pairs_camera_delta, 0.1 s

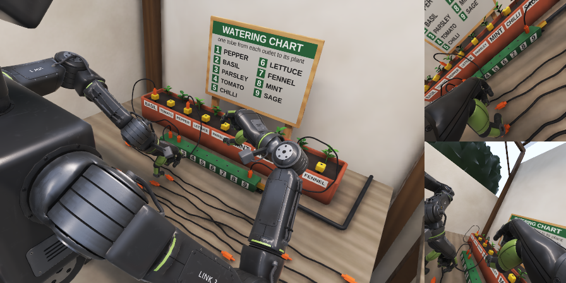R 36 -31 791, -55 17 82, -15 -98 10, 23, tips 15 20 124, 15 73 125, 6 44 74, -10 40 66, -21 39 59. L -146 101 951, -8 83 56, -61 41 -68, 26, tips 16 -19 106, 16 -75 107, 6 -43 75, -10 -40 66, -22 -39 60. Base. Camera 664, 8 -83 -56

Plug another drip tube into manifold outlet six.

R: position x=+0 y=+0 z=+0 grip=+1 thumb thumb_x=+0 thumb_y=+0 thumb_z=+0 index index_x=+0 index_y=+0 index_z=+1 middle middle_x=+0 middle_y=+0 middle_z=+0 ring ring_x=+0 ring_y=+0 ring_z=-1 little little_x=+1 little_y=+0 little_z=+0 | L: position x=+0 y=+1 z=+3 grip=-6 thumb thumb_x=+1 thumb_y=-4 thumb_z=+0 index index_x=+1 index_y=+5 index_z=+0 middle middle_x=+0 middle_y=+0 middle_z=+0 ring ring_x=+0 ring_y=+0 ring_z=+0 little little_x=+0 little_y=+0 little_z=+0 | base forward=+0 left=+0 turn_left=+0.0
